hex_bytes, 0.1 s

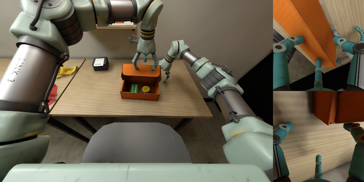R 159 474 546, -34 94 3, -79 -31 52, 126, tips 0 -71 147, 62 35 146, -61 35 147. L 47 302 437, 1 100 6, 8 -6 99, 78, tips 0 47 146, 40 -24 146, -41 -24 147. Base. Head 0 50. Camera 520, 0 77 64, 100 0 0

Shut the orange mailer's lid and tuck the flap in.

8008008008008008001D38008008008008008008008008007FF7A485E836803802731800800800800800800800800800800800800800800
